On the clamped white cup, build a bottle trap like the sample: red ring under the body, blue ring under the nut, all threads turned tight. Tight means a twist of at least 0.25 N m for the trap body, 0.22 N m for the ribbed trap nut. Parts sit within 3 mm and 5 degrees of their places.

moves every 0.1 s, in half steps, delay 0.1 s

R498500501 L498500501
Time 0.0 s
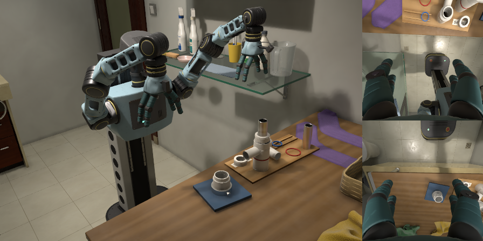C526 R478604480500600500577500564112t519434631i519566631m481566631r481434631e421586516 L565600559500600500423500436112t519566631i519434631m481434631r481566631e529582616

R498496501 L498496501
R498488501e504492499 L498488501e501490496
R498476501e502478499 L498476501e501478496
R498462501e501462498 L498462501e501462498
R497448503e504452499 L497448503e501452496
R497434503e513446504 L497434503e497446487
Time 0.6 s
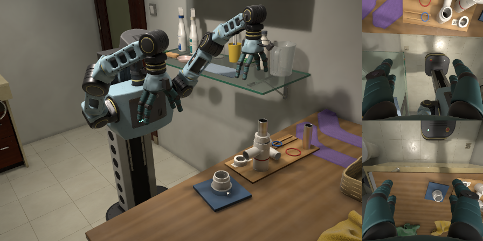C526 R478601480500600500577500564112t519434631i519566631m481566631r481434631e421581516 L565596559500600500423500436112t519566631i519434631m481434631r481566631e529578616

R499428502e518442509 L498428501e490442483
R499432502e513440506 L499430502e494440486
R498432501e510438507 L498432501e493438488
R498438501e502442499 L498438501e501442496
R498438501e502442499 L498438501e501442496
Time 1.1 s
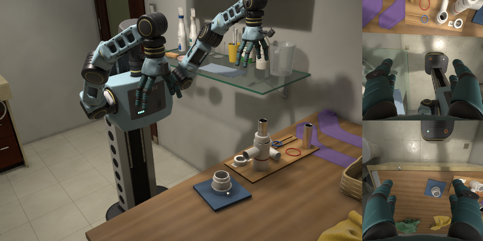C526 R478587480500600500577500564112t519434631i519566631m481566631r481434631e423570517 L565582559500600500423500436112t519566631i519434631m481434631r481566631e528566614

R498440501e503442497 L498440501e503442497
R498438501e504440501 L499438502e500440494
R498438501e506440502 L498438501e499440496
R497436503e506440502 L498436501e498440493
R497438503e504440501 L497438503e499440496
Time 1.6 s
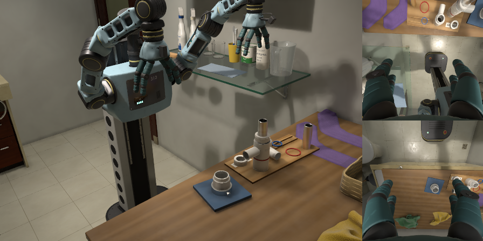C526 R478576479500600500577500564112t519434631i519566631m481566631r481434631e423558517 L565572559500600500423500436112t519566631i519434631m481434631r481566631e528554614

R497438503e504442499 L497438503e501442496
R498442501e501444496 L497440503e504444499
R498440501e503444497 L498440501e505444497
R498440501e503442497 L498440501e503442497
R498438501e504442499 L498438501e502442494
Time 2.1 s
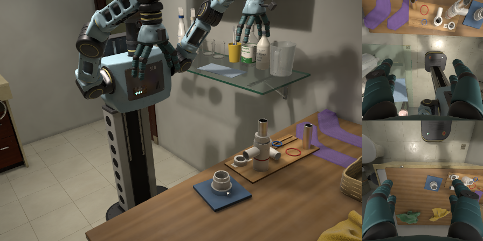C526 R478565480500600500577500564112t519434631i519566631m481566631r481434631e423547517 L565561559500600500423500436112t519566631i519434631m481434631r481566631e528543614

R497440503e503442497 L498440501e503442497
R497444503e496444493 L498444501e510444503
R497456503e491448489 L498456501e510446509
R498470501e492462492 L499470504e508462508
hold
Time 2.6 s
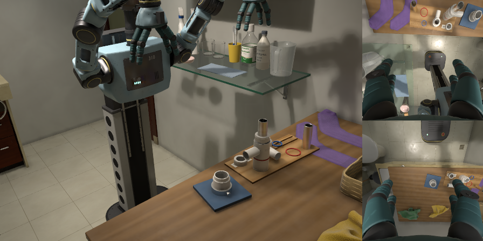C526 R478554480500600500577500564112t519434631i519566631m481566631r481434631e421536516 L565550559500600500423500436112t519566631i519434631m481434631r481566631e529532616

L497492503
hold
hold
hold
R497498503
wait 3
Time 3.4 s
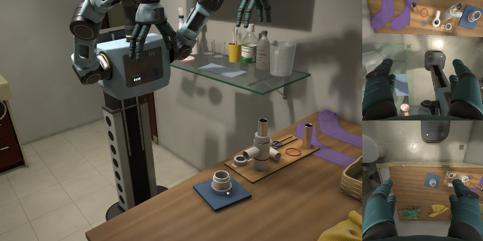C526 R478553480500600500577500564112t519434631i519566631m481566631r481434631e421535516 L565549559500600500423500436112t519566631i519434631m481434631r481566631e529531616

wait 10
L495498503
L495498505
hold
hold
hold
hold
B503499496
B510496483
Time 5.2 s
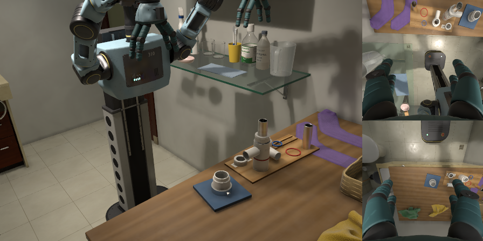C526 R478553480500600500577500564112t519434631i519566631m481566631r481434631e421535516 L565549560500600500423500436112t519566631i519434631m481434631r481566631e529531616

B521491465
B531487448
B539484437
B542482432
B541482433
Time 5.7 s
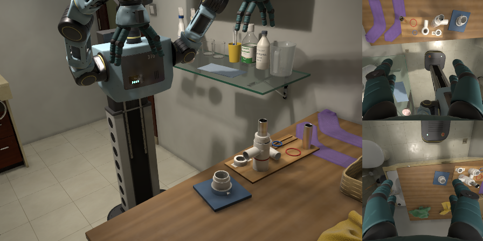C526 R461553460500600500586500551112t519434631i519566631m481566631r481434631e409535503 L560549525500600500414500449112t519566631i519434631m481434631r481566631e533531582

L495496509 B535484441
B527488454
B516493472
hold
hold
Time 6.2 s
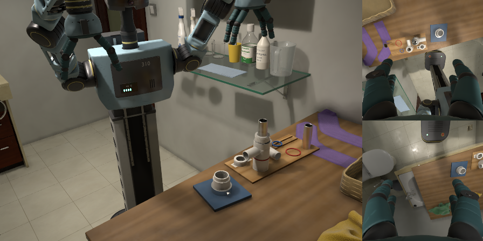C526 R439553442500600500593499537112t519434631i519566631m481566631r481434631e397534496 L547549490500600501407500463112t519566631i519434631m481434631r481566631e532530557

hold
hold
hold
hold
hold
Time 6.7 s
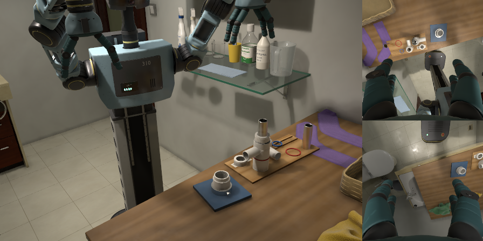C526 R441553443500600500593500537112t519434631i519566631m481566631r481434631e398535496 L548549492500600500407500463112t519566631i519434631m481434631r481566631e532531557

hold
hold
hold
hold
hold
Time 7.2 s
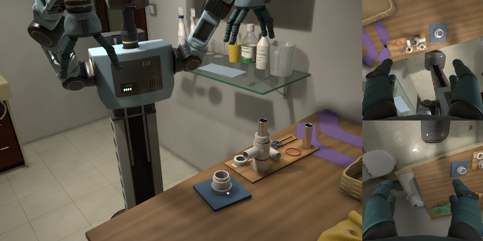C526 R441553443500600500593500537112t519434631i519566631m481566631r481434631e398535496 L548549492500600500407500463112t519566631i519434631m481434631r481566631e532531557

L511520512500498500500e524506517
L526542524500494500500e551514539
L549576541500490500500e588532562
L566602554500486500500e612558575
L580620562498480499500e623580580
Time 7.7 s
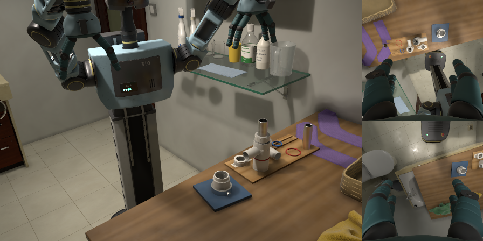C526 R440553443500600500593500537112t519434631i519566631m481566631r481434631e398535496 L553556495500600501408500460112t519566631i519434631m481434631r481566631e542534565

L585630566498478499500e617598579
L587634568498474499500e600600578
L585636568500474500500e585606574
L585634568500474500500e567600571
L581630565500476500500e555602563
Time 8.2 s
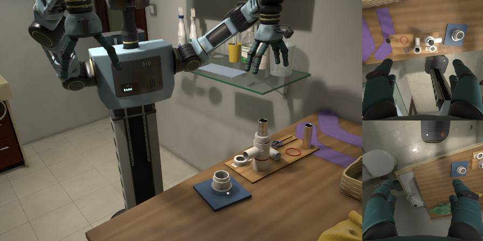C526 R441553443500600500593500537112t519434631i519566631m481566631r481434631e398535496 L569581507500600500415500447112t519566631i519434631m481434631r481566631e562553580

L575618559500480500500e542596556
L564602552501484498500
L549580541501488498500
L535560531501492498500
L519536520
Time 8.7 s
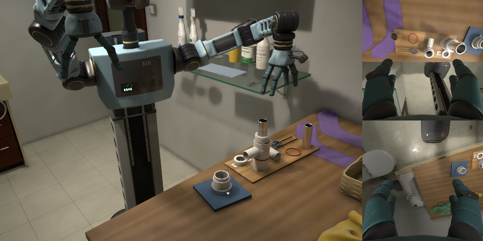C526 R441553443500600500593500537112t519434631i519566631m481566631r481434631e398535496 L583602517500600500422500437112t519566631i519434631m481434631r481566631e568568590

L509518513
hold
hold
hold
hold
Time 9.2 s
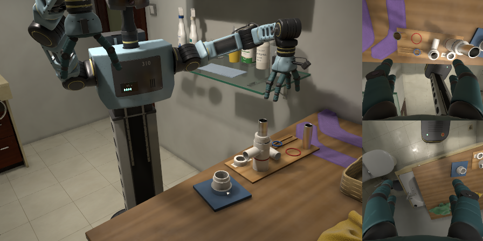C526 R441553443500600500593500537112t519434631i519566631m481566631r481434631e398535496 L585605519500600500423500436112t519566631i519434631m481434631r481566631e568570591

hold
hold
hold
L496496499
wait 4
L518484497500510500500t500488500i500512500m500512500r500488500
L540474491500524500500
L568482482500550500500t500489500i500511500m500511500r500489500
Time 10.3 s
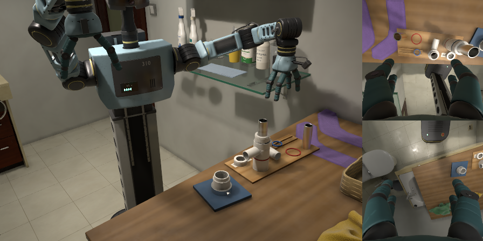C526 R441553443500600500593500537112t519434631i519566631m481566631r481434631e398535496 L587603518500600500421500439098t519557632i519442632m481442632r481558632e568568590

L581508477500574500500t500489499i500510499m500510499r500489499
L570560480500598500500t500489497i500511499m500511499r500489499
L547612488499614498500t500489491i500511494m500511494r500489494
L522652496499624498500t500492491i500513487m500513487r500487487
L506670500499630498500t500494491i500507491m500507491r500494491
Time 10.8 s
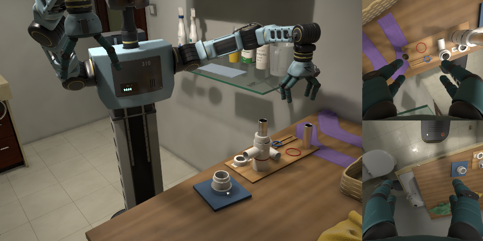C526 R441553443500600500593500537112t519434631i519566631m481566631r481434631e398535496 L599615514499600501400499494065t519540624i519459626m481459626r481541626e569570584

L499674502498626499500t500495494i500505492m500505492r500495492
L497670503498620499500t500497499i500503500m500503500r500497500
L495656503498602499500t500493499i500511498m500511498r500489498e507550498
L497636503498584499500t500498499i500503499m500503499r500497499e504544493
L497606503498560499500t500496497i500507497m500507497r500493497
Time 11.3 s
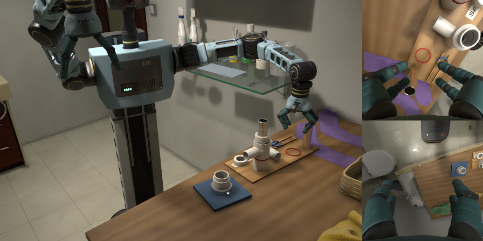C526 R441553443500600500593500537112t519434631i519566631m481566631r481434631e398535496 L599646514500600501422499563047t519532619i519469620m481469620r481531620e570580585

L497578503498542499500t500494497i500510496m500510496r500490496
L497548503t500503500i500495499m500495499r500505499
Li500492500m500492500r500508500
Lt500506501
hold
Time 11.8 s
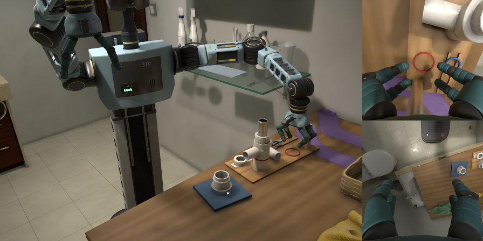C526 R441553443500600500593500537112t519434631i519566631m481566631r481434631e399535496 L599657515500600500435500576052t519534618i519466618m481466618r481534618e570583584

hold
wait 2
L479498500500516500500
L463498498500530500500
L453498497500538500500
L455498498500536500500
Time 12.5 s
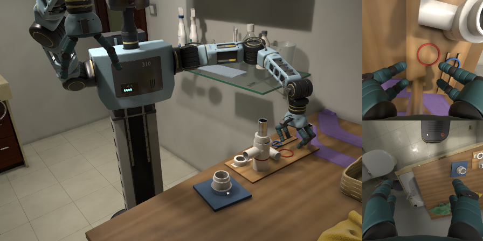C526 R441553443500600500593500537112t519434631i519566631m481566631r481434631e399535496 L596657514500600500442500581054t519535618i519465618m481465618r481535618e570583585

L467498499
L481498501500514500500
hold
hold
hold
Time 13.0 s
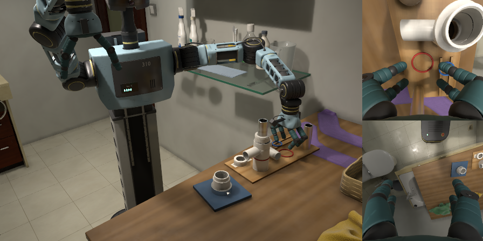C526 R441553443500600500593500537112t519434631i519566631m481566631r481434631e399535496 L592657514500600500453500588054t519535618i519465618m481465618r481535618e570583586

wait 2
L498518501500494500500
L498538501500488500500
L498550501500488500500
L496550499
L496534501
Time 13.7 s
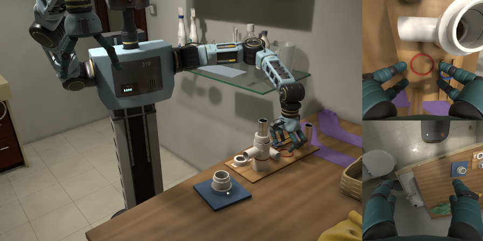C526 R441553443500600500593500537112t519434631i519566631m481566631r481434631e399535496 L592662514500600500449500586054t519535618i519465618m481465618r481535618e571584584

hold
L498506501
hold
hold
hold
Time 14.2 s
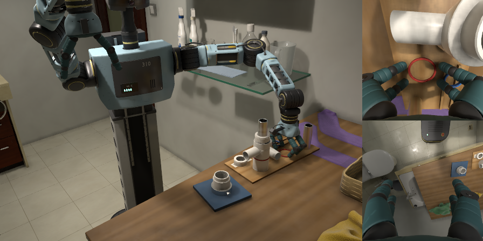C526 R441553443500600500593500537112t519434631i519566631m481566631r481434631e399535496 L592666514500600500449500586054t519535618i519465618m481465618r481535618e571585583

L498500501
L499504502
L499508502
L499512502
L498514501
hold
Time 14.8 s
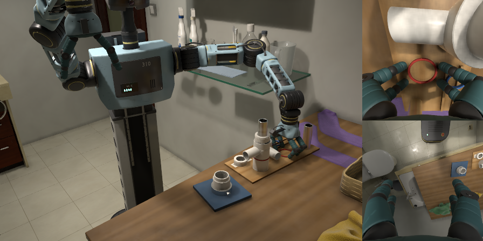C526 R441553443500600500593500537112t519434631i519566631m481566631r481434631e399535496 L592667514500600500448500586054t519535618i519465618m481465618r481535618e571585583

L498498501
hold
hold
hold
hold
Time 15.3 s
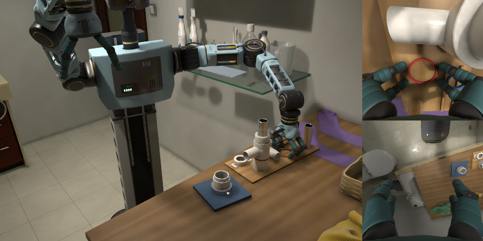C526 R441553443500600500593500537112t519434631i519566631m481566631r481434631e399535496 L592667514500600500449500586054t519535618i519465618m481465618r481535618e571585583

hold
L498502501t500499500i500501500m500501500r500499500
L498504501t500496499i500506499m500506499r500494499
L498506501t500491497i500514496m500514496r500486496
L498508501t500485494i500522491m500522491r500478491
Lt500485492i500523488m500523488r500477488
Lt500492495i500513493m500512493r500487493
Lt500497498i500506497m500505497r500494497
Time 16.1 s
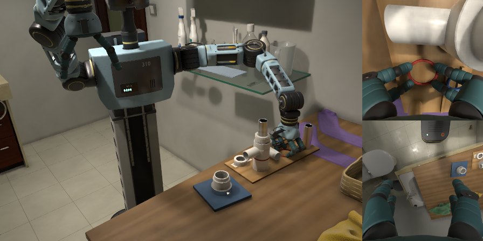C526 R441553443500600500593500537112t519434631i519566631m481566631r481434631e399535496 L592668514500600500449500586035t519526614i519475614m481476614r481525614e571585583

L498502501t500498499i500504498m500503498r500496498
Lt500499500
Li500502499m500501499r500498499
Lt500499500r500498500
Lt500501500i500501500m500501500r500499500
Lm500500501
Lt500498498i500502498m500502498r500497498
Lt500499498m500501498r500498498
Lt500499499
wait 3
L498474501
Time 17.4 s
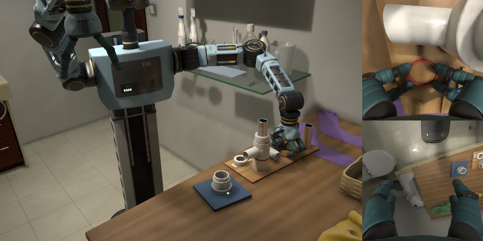C526 R441553443500600500593500537112t519434631i519566631m481566631r481434631e399535496 L592668514500600500449500586036t519527613i519474613m481475612r481525613e571585583

L498444501
L498400501
L493368504
L470354517500498500500
L443358534
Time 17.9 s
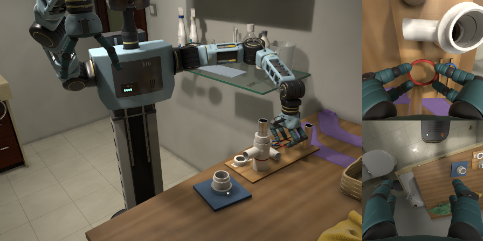C526 R441553443500600500593500537112t519434631i519566631m481566631r481434631e399535496 L591651514500600499448501586036t519527613i519474613m481475612r481525613e570583588

L408390555502494501500
L377426573502492501500
L358460584502488501500
L345480585502486501500
L336492572501484502500
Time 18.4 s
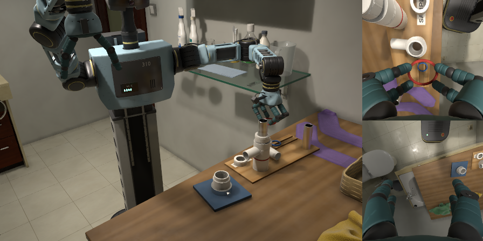C526 R441553443500600500593500537112t519434631i519566631m481566631r481434631e399535496 L570637526501600499444501583036t519527613i519474613m481475612r481525613e568587603

L331498546501484502500
L340500494501484502500m500501500
L356504443501482502500e521444396
L383506392501482502500e523420344
L411510360501482502500e508418317
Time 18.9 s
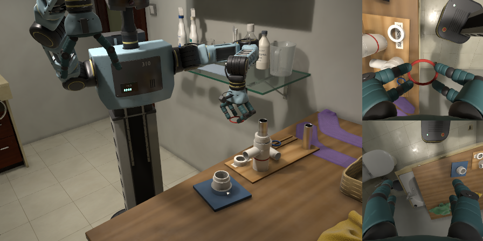C526 R441553443500600500593500537112t519434631i519566631m481566631r481434631e399536495 L542637524501600500435501576036t519527613i519474613m481475612r481525613e570583595

L431514341501482502500e488428307
L444516332499482502500e470448313
L447516327498482501500e453464320
L452516326496482501500
L453516327496484501500
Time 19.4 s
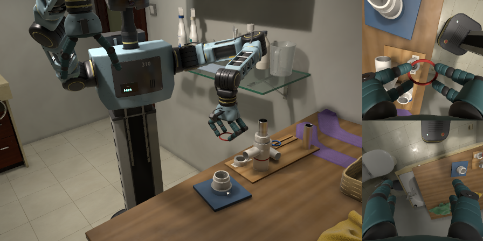C526 R441553443500600500593500537112t519434631i519566631m481566631r481434631e399535496 L532640494500600502427499568036t519527613i519474613m481475613r481525613e565572561

L456516334496486501500
L460518349496488501500
L464518371
L471522403496494499500
L480522432496496499500
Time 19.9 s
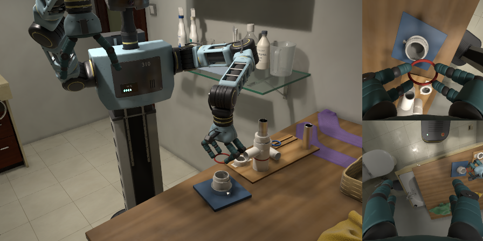C526 R440553443500600500593500537112t519434631i519566631m481566631r481434631e398535496 L525643466500600501422499562036t519527613i519474613m481475613r481525613e550575537

L488518461
hold
hold
hold
hold
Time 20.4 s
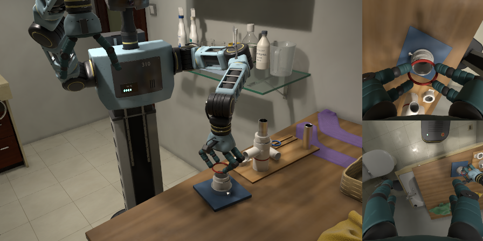C526 R440553443500600500593500537112t519434631i519566631m481566631r481434631e398535496 L524645461500600500421500561036t519527613i519474613m481475613r481525613e547577533

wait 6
L501500502
hold
hold
L501510502
L499520502501500498500
L499526504
L499524502
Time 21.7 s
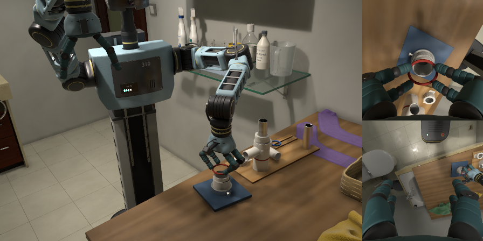C526 R440553443500600500593500537112t519434631i519566631m481566631r481434631e398535496 L524648461501600500421500561036t519527613i519474613m481475613r481525613e546578533

L499516502501500498500
hold
L499504504
Lt500498499
hold
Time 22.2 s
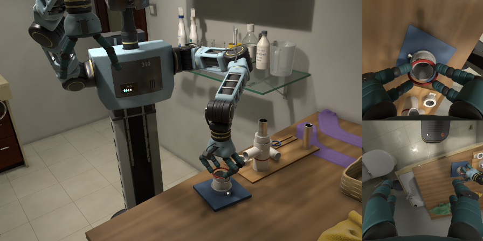C526 R440553443500600500593500537112t519434631i519566631m481566631r481434631e398535496 L524650461501600501421501561036t519527613i519474613m481475613r481525613e546579532

hold
hold
L499502502
L499508502
L499512502
L499514502
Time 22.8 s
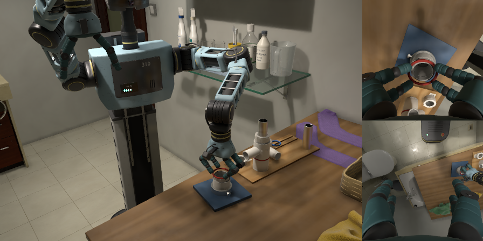C526 R440553443500600500593500537112t519434631i519566631m481566631r481434631e398535496 L524651461501600501421501561036t519526612i519474613m481475613r481525612e546579532

L499514502
L498516501
L498516501
L499498502t500499500r500499500
Lm500501500
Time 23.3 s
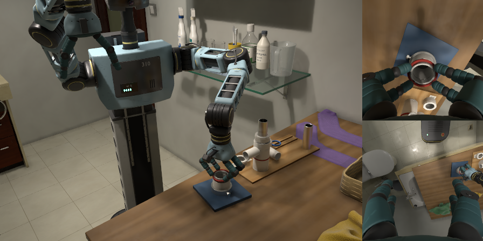C526 R441553443500600500593500537112t519434631i519566631m481566631r481434631e399535496 L524654461501600501421501561036t519526612i519474613m481475613r481526612e546581532

hold
Lt500498498i500503498m500503498r500497498
hold
hold
hold
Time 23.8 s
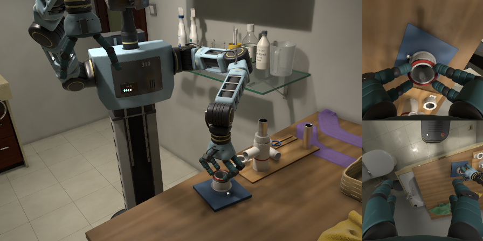C526 R440553443500600500593500537112t519434631i519566631m481566631r481434631e398535496 L524653461501600501421501561036t519526611i519474612m481475612r481526612e546580532

L499502502499500502500
L499506502
L499510502
L499510502499500502500
L499512502
L498510501
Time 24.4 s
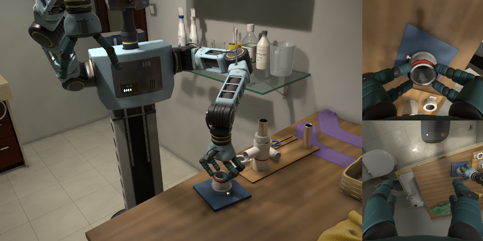C526 R440553443500600500593500537112t519434631i519566631m481566631r481434631e398535496 L524654461500600500421500562036t519526611i519475612m481475612r481526612e546581532

hold
L499504502
hold
hold
Lt500500502i500501501m500501501r500498501
Lt500508511i500492511m500492511r500508511
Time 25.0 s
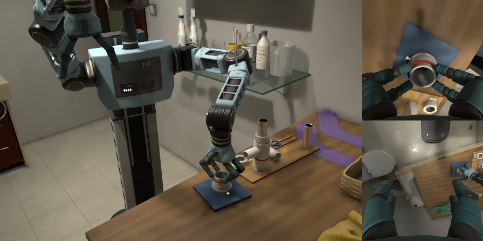C526 R440553443500600500593500537112t519434631i519566631m481566631r481434631e399535496 L524655461500600500421500562036t519526612i519475612m481475612r481526612e546581532

Lt500524518i500476519m500476519r500524519
Lt500535517i500464517m500464517r500537517
Lt500529508i500469509m500469509r500530509
Li500483502
Li500491499m500491499r500508499
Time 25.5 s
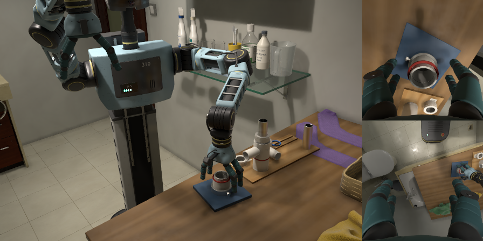C526 R441553443500600500593500537112t519434631i519566631m481566631r481434631e399535496 L524656461500600501421500562111t519564631i519438631m481437632r481562631e546581532

Lt500502500i500496500r500504500
hold
L499486504t500488500i500512500m500512500r500488500
L499464504500498500500i500512500r500488500
L498430516498492499500t500490499i500510499m500512499r500489499
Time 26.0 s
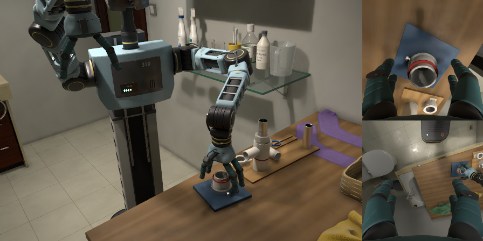C526 R440553443500600500593500537112t519434631i519566631m481566631r481434631e398535496 L524654461500600500421500561098t519556632i519443632m481443632r481557632e547581532

L493400538500482500500t500490499i500510499m500511499r500490499
L492374558500472500500t500488500i500511500m500512500r500489500
L491360576500464500500t500488500i500512500m500513500r500488500
L489354584500456500500t500495500i500510500m500506500r500495500e533426566
L489352588502452501500t500496500i500505500m500505500r500495500
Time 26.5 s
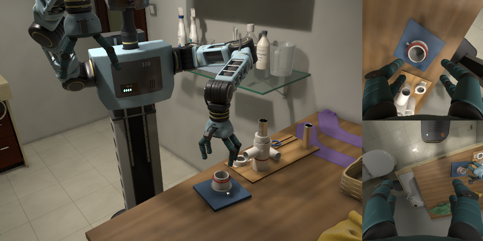C526 R440553443500600500593500537112t519434631i519566631m481566631r481434631e398535496 L523632470500600499412500547068t519541631i519458631m481459631r481543631e553570541

L494354594502448501500t500499500i500501500m500502500r500498500
L503358601502446501500t500495500i500505500m500508500r500492500
L520376612502444501500t500498500i500502500m500501500r500497500
L546404623502442501500t500496500i500506500m500505500r500495500
L576436628502442501500t500501500i500499500m500498500r500501500
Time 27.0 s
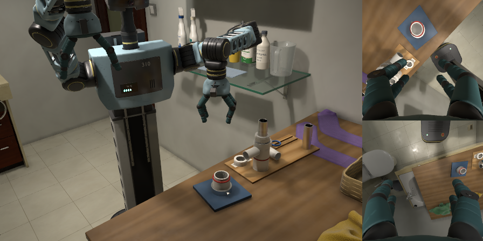C526 R440553443500600500593500537112t519434631i519566631m481566631r481434631e399535496 L524607489500600498401500514059t519537631i519462631m481463631r481538631e559560558

L604464623504444501500i500499500r500501500e549522628
L625484608504446501500
L640496592504448501500
L650506574502452501500
L656516557502456499500
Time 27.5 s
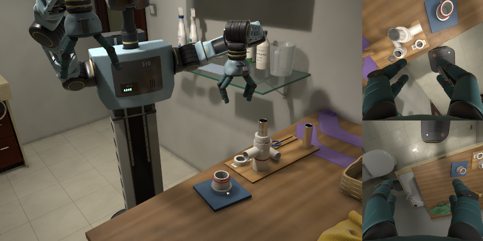C526 R441553443500600500593500537112t519434631i519566631m481566631r481434631e399535496 L547603509499600499402499479061t519539631i519462631m481462631r481538631e568567581

L648544544502464499500
L624584533502474499500
L589618523
L554642515
L524644509
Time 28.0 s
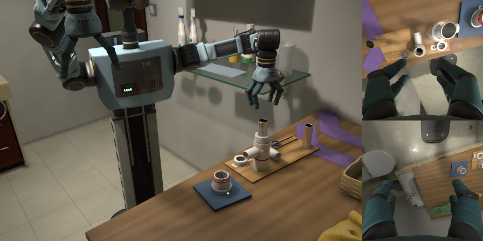C526 R441553443500600500593500537112t519434631i519566631m481566631r481434631e399535496 L569618514499600499407499463061t519539631i519462631m481462631r481538631e570577590

L509634507
L501610504e500516506
L499586504
L498558501
hold
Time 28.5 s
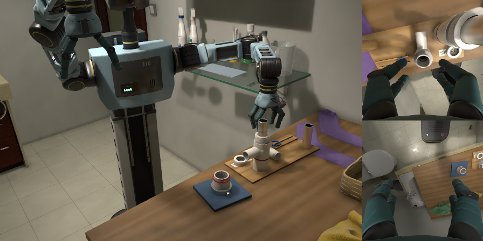C526 R441553443500600500593500537112t519434631i519566631m481566631r481434631e398535496 L571638515500600500407499463061t519539631i519462631m481462631r481538631e570581592

hold
L498504501
hold
hold
hold
hold
